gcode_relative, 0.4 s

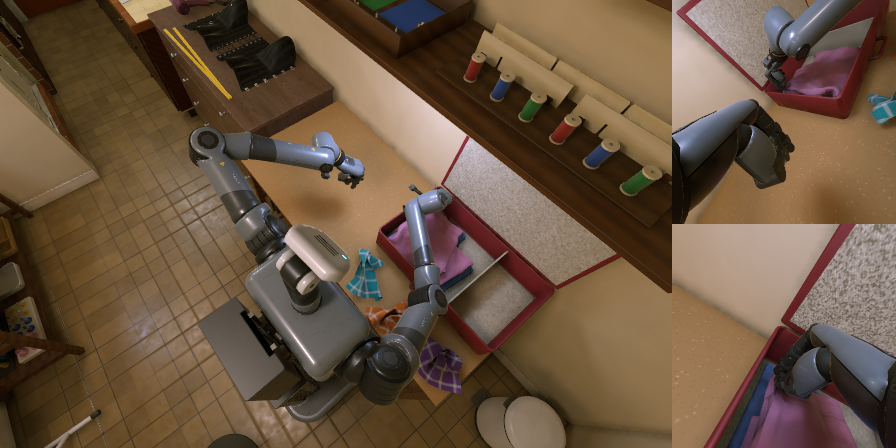R 718 90 98, 6 14 -99, 100 -5 5, 0, tips 16 37 123, 24 50 125, 6 48 123, -14 43 56. L 474 311 215, -2 -1 -100, -80 59 1, 0, tips 23 -44 81, 24 -48 124, 6 -43 75, -13 -40 67. Base. Camera -24 -187 1218, 30 36 -88, 77 -64 0

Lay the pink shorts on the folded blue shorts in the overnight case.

T1 G91 G1 X9.0 Y-0.5 Z-2.4 A-0.2 B-2.6 C-3.6 S0.0
